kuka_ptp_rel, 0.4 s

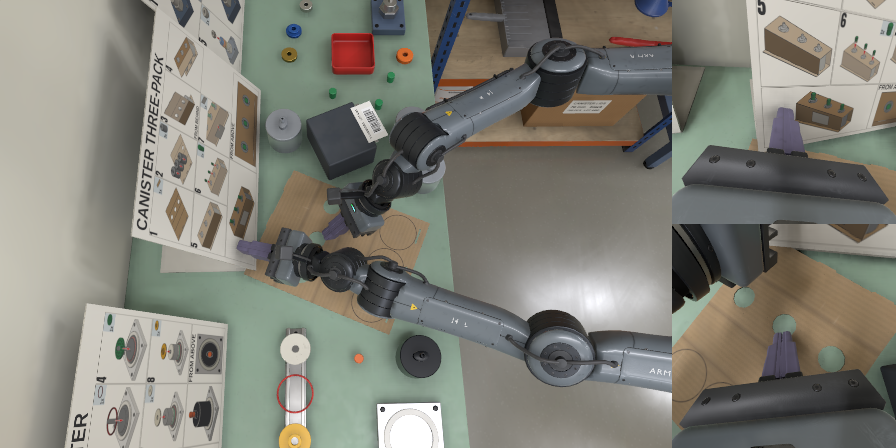R joints 81 4 -77 48 -55 -20 -88, 740 29 20, 52 29 -81, 49 -87 0, 0. L joints 71 2 -60 25 -8 -15 -121, 900 91 59, 92 -18 -34, -19 -98 1, 0. Torso joints 328. Base. Camera 722 328 954, 1 -32 -95, -99 -11 3

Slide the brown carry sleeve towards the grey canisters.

R: GRIP(5.0)
L: PTP_REL {A1 0.90, A2 -2.07, A3 -0.33, A4 -3.92, A5 1.96, A6 1.33, A7 -0.26}
